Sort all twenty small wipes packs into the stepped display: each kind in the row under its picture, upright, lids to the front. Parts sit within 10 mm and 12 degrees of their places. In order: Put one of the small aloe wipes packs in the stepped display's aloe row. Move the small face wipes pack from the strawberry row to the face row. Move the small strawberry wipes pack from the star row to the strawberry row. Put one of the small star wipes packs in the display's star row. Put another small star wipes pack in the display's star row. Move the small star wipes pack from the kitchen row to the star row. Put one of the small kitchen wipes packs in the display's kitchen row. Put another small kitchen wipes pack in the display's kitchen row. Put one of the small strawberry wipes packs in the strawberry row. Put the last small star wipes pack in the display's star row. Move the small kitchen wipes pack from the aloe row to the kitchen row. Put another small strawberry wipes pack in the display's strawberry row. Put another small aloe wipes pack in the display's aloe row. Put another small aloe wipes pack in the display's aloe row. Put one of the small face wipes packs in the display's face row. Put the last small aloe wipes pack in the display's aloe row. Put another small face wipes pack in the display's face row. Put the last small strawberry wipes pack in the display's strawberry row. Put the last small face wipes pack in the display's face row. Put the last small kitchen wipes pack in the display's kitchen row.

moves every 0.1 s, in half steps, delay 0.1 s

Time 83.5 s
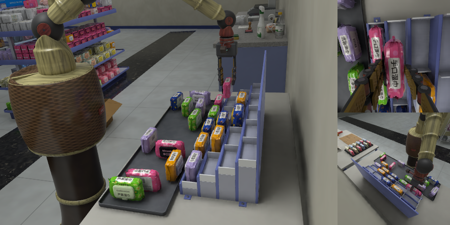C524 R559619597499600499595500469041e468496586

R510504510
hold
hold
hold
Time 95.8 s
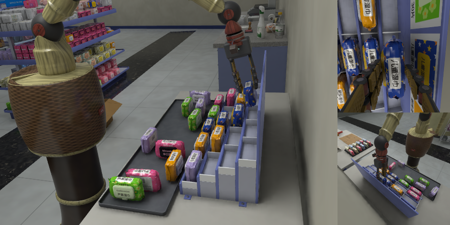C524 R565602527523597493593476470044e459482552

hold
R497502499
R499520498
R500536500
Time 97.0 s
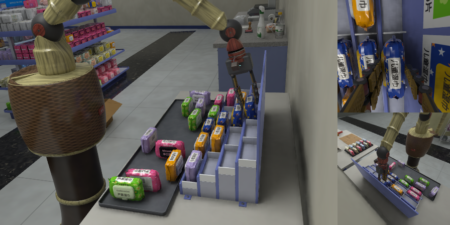C524 R567618527523597492592475470044e464492552

hold
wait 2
R497496499500500500508
hold
hold
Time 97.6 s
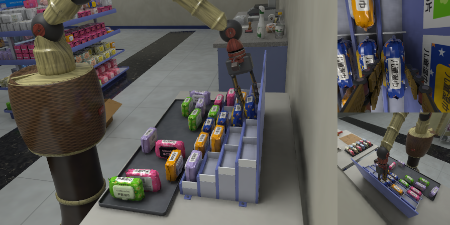C524 R567618527523597492592475470044e464493552

hold
hold
R493488500
R491478501
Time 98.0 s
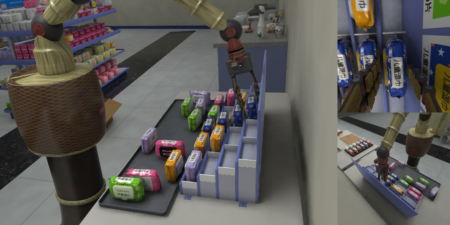C524 R567618527523597492592475470052e464493552

R489464502
R487456506
R490448528502500506500
R494444555502498511500
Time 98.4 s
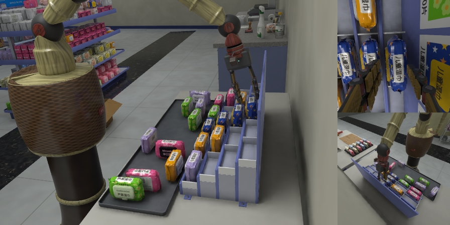C524 R565612528524597492592475470052e462488552

R500450582506496515500
R505460596505496518500
R507476602506496520500
R508492601506496520500
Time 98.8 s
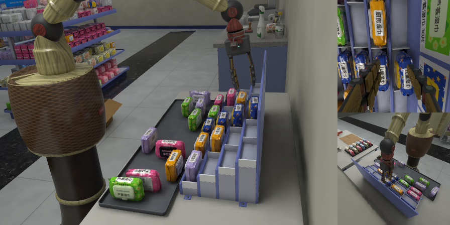C524 R565603542514599495595485471052e463485559

R507522588507498517500
R503552568505498514500
R498566540503498508500
R499556516
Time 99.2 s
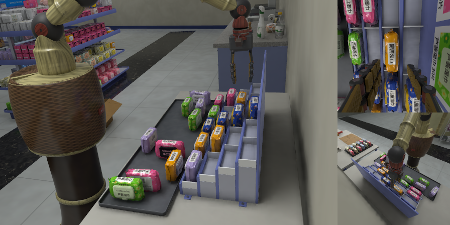C524 R567607561502600499596498473052e469495567

R497532502502500499500
hold
hold
hold
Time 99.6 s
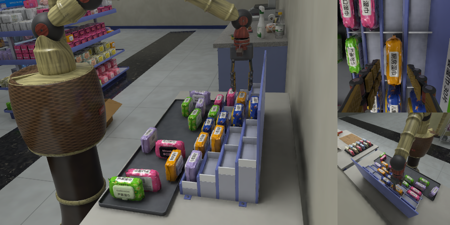C524 R568616563500600499596500473052e471501568

hold
R497514499500504500500
R497532499500506500500
R494544499
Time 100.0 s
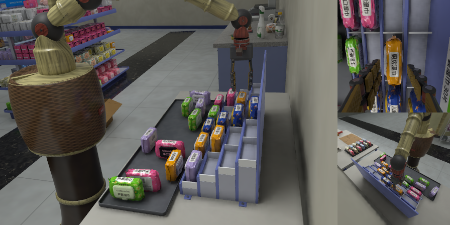C524 R568616563501600499596499472052e471501568

R497538499
R494532499
R494522499
R496510498
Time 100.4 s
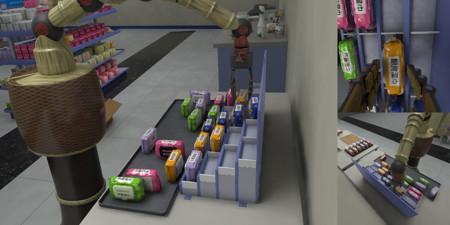C524 R567625563500600499596500471052e473507568

hold
hold
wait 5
R494496499500500500489
hold
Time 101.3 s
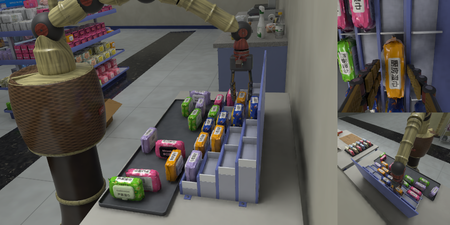C524 R567627563500600499596499471052e473508568

hold
hold
hold
hold
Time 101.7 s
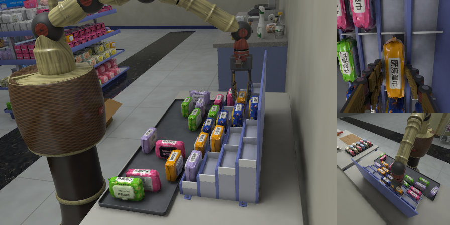C524 R567627563500600499596500471044e473508568

R497490499
R497482499
R497460499
R496432498
R496402498
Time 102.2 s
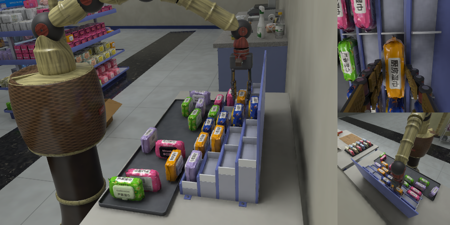C524 R567623563500600499596500471044e472503569

R496386498
R496382498
R499384498
R499384498
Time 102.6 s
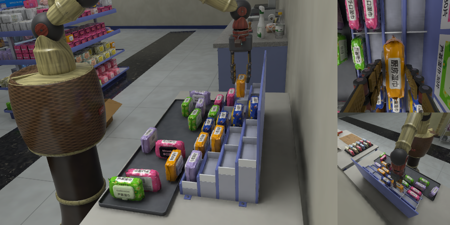C524 R567604563501600499596499471044e468493569

R497384499
R493386490
R489392476
R479420449
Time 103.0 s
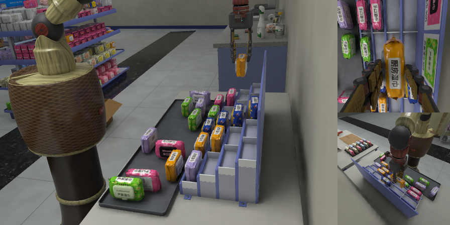C524 R567581563501600499596499471044e464483569

R471460418
R465500396503502501500
R463520392
R465526396
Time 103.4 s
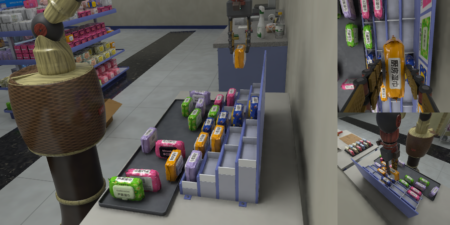C524 R562572549500600500596500470044e460477562

R463526399497500499500
R463528399
R462526398
R462530398
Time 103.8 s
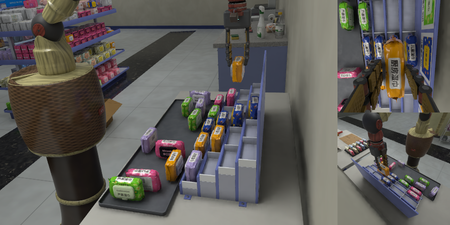C524 R556578527501600500595499470044e457477552

R465532400
R469546409
R471566423
R478586443
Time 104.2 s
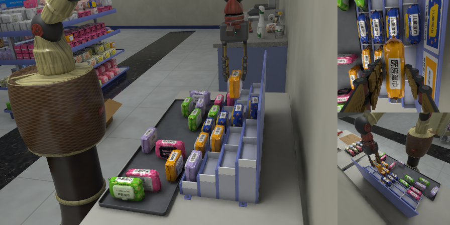C524 R549586507501600500595500470044e455480541

R485596464
R489592481
R494576495
R496546501
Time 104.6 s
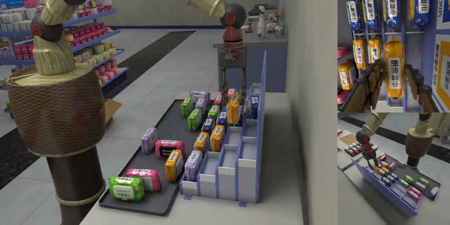C524 R546606497500600500595500470044e458490535

R496518505
hold
hold
hold
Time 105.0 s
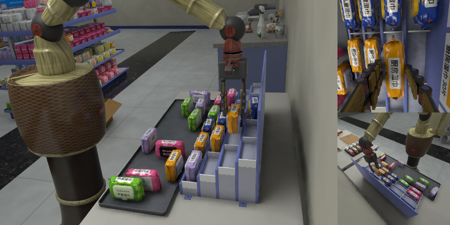C524 R546613497501600500595499470044e459493534

R498496501
hold
R499496503
hold
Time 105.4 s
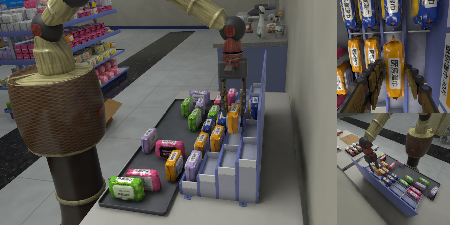C524 R546613497500600500595500470044e459494534

hold
hold
R498512504500502500500
R499532503
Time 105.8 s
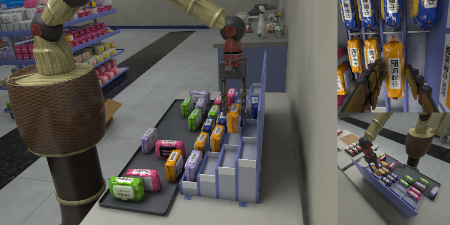C524 R546613497500600500595499470044e459494534

R498550504
R498550501
R497544502
R497532502
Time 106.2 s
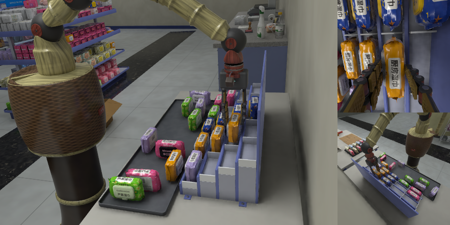C524 R546625497500600500595500469044e462501533

R497514502
hold
hold
hold
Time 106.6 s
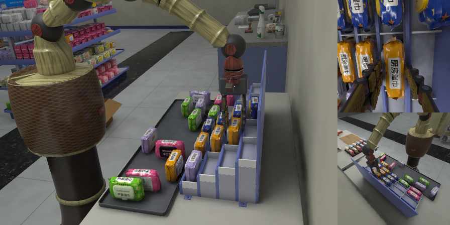C524 R546627497500600500595500469044e462503533

hold
R498496501500500500510
R497496502500500500508
R497496502
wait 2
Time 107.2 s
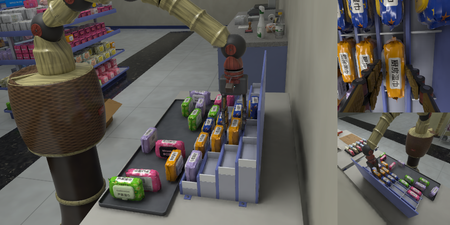C524 R546627497500600500595500469052e462503533

hold
R498494501
R497474502
R497450502
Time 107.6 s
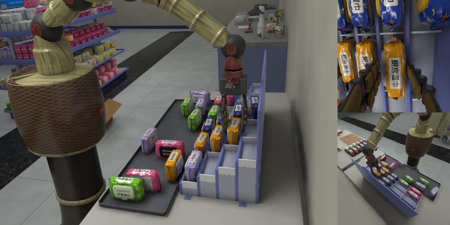C524 R546627497500600500595500469052e462502533

R495420503
R486410505500508500500
R459430514500530500500
R427468524501552502500
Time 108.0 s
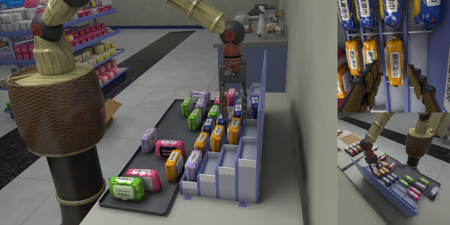C524 R545614497501600499595499467052e459493534

R407510530501564502500
R408532529500568500500
R408548529501568502500
R410550528501568502500
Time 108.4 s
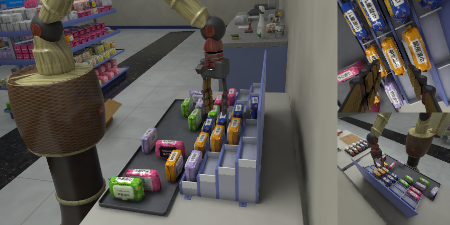C524 R529614502501600499573499432052e451481537

R408550529501566502500
R407550530500566500500
R407548530500566500500
R408548529501566502500
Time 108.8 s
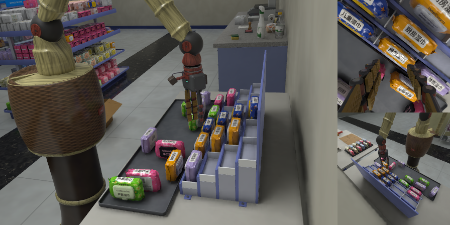C524 R511625508501600500533499406052e446477537

R410548528501566502500
R414548527501564502500
R427540524500554500500
R445528518500540500500
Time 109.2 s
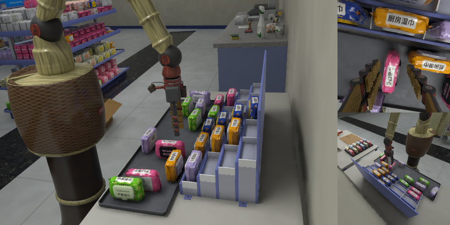C524 R492636513500600500487500401052e443476537

R468514510500522500500
hold
R498496501
hold
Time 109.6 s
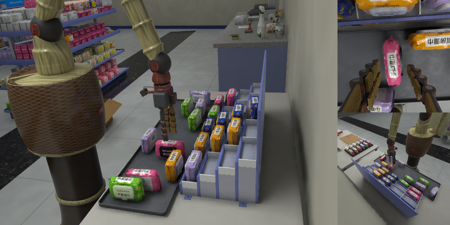C524 R485640516501600500468500405052e441477537

R497500502
R497514502500496500500
R498530504500492500500
R499540503
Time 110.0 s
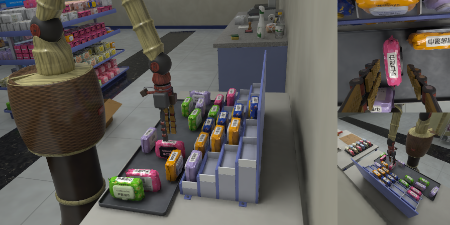C524 R485641516501600500469500405052e442478536

R500540500
R498532501
R498522501500500500500
R498510501
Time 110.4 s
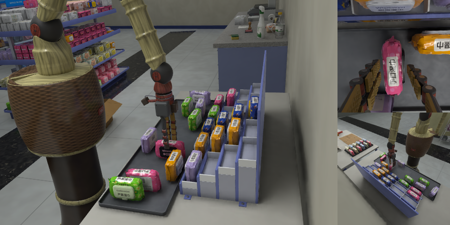C524 R485650516500600500471500404052e446485535

hold
hold
hold
R497496502500500500487
hold
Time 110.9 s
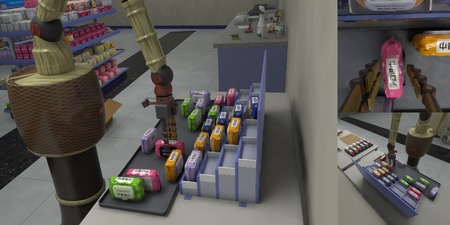C524 R485651516500600500471500404052e446486534

hold
hold
hold
hold
hold
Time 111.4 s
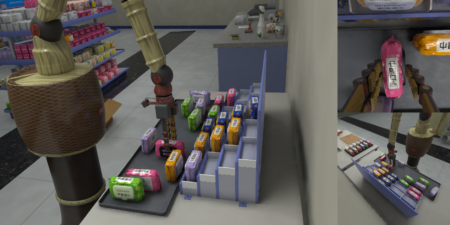C524 R485651516500600500471500404043e446486534

hold
R498492501
R498484501
R500458500
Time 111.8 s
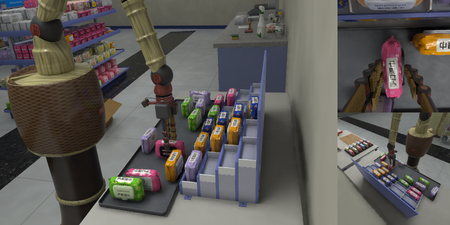C524 R485651516500600500471500404041e446486534

R500426500
R505398504499502498500
R509388513500508500500
R529396528500522500500
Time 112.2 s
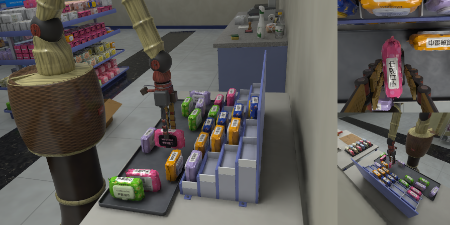C524 R486633517501600500469500405041e439472539

R556418549500540500500
R576444565501552502500
R585464575501558502500
R588472575500560500500
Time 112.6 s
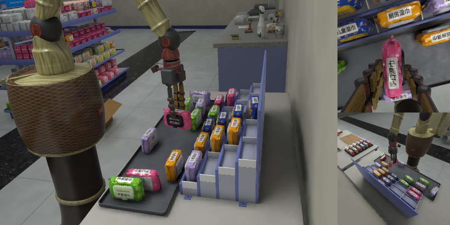C524 R497621527500600500444500417041e439466546

R586476577500562500500
R584474576502562499500
R584474576501562497500
R585474575501562497500
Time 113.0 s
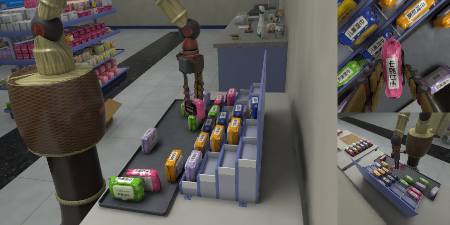C524 R518616545499600499411499454041e447470559

R587476574501562497500
R585476575502562499500
R585476575502562499500
R584474573501560497500
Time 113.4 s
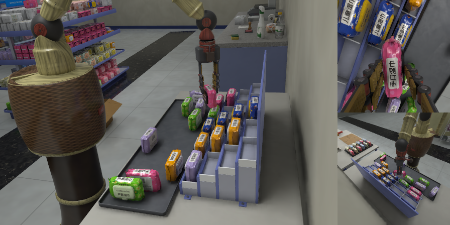C524 R536612561499600500400499496041e455475567

R583474572501556497500
R584474573501546497500
R584476573502528499500
R584476573502514499500
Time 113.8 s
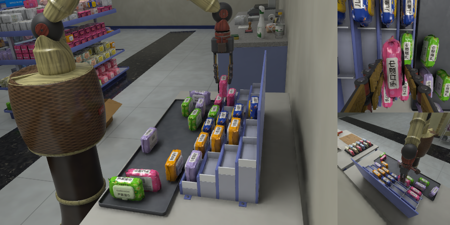C524 R554607576499600499404500528041e463485575

R586476572
R581484568
R573500564
R562516555
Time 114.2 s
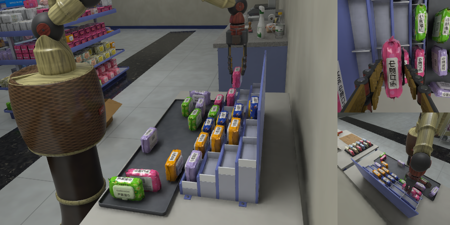C524 R570605589499600500405499531041e469496581

R540534538
R520542518
R502528503
hold
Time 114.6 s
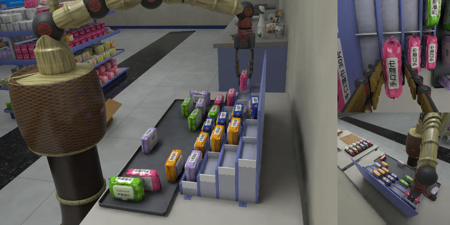C524 R578613597499600500405499531041e476515586

R493492497
hold
R494502499
R496518498
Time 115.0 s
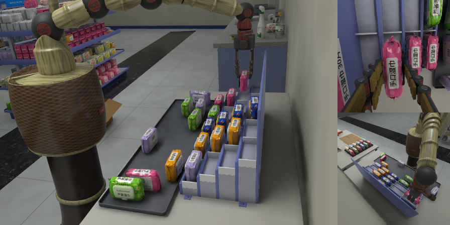C524 R578613597500600500405500530041e476516586

R493534497
R493544497
R493544497
R493540497
